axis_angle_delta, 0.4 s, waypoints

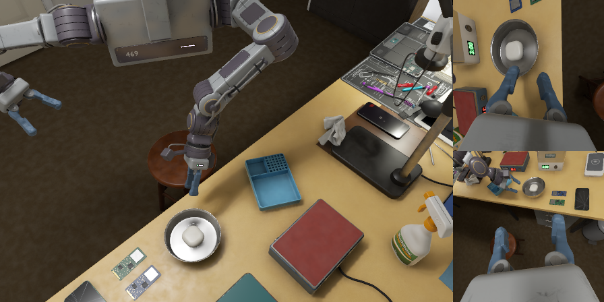R 326 -291 1071, 47 67 -58, 82 -57 1, 72. L 455 10 863, 52 -29 -80, -86 -16 -49, 30. Base. Camera 940 -4 1662, -58 13 -80, 22 98 0

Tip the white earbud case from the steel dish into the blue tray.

right position: 0.0 0.0 0.0; rotation: 0.91 -0.13 0.39 0.1
left position: 1.0 -1.4 -2.7; rotation: 0.77 -0.62 0.14 6.1
base: 0.0 0.0 0.0
